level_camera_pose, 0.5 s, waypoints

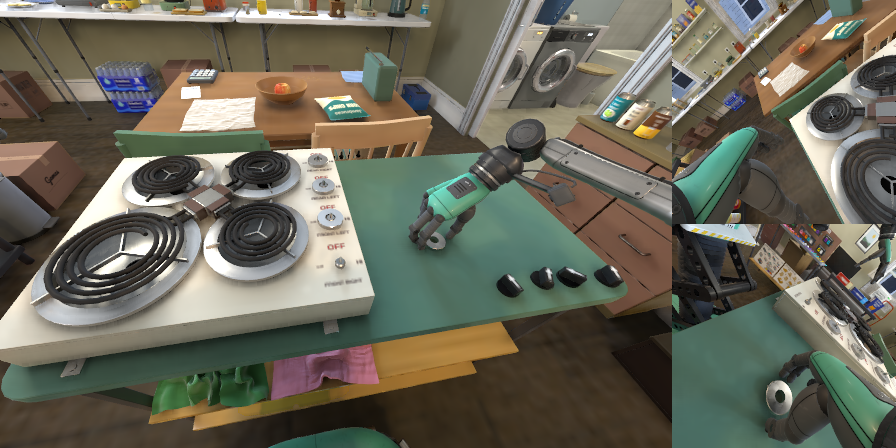R 223 378 324, 0 100 0, -95 0 -30, 59, tips 15 10 124, 24 84 125, 6 84 125, -10 41 66, -22 39 59. L -444 169 253, 0 100 0, 17 0 -99, 96, tips 15 12 123, 21 -106 124, 4 -106 125, -13 -107 122, -28 -104 102. Base. Head -10 33. Camera 1193, 3 73 68, 100 -4 0
R556595331500600500405500470059t500500500i500500500m500500500r500500500l500500500 L389542313500600500517500401096t500500500i500500500m500500500r500500500l500500500 B500500500 E500500

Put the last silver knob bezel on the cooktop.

R556595331499600500405500470042t500507500i500490500m500490500r500500499l501500500
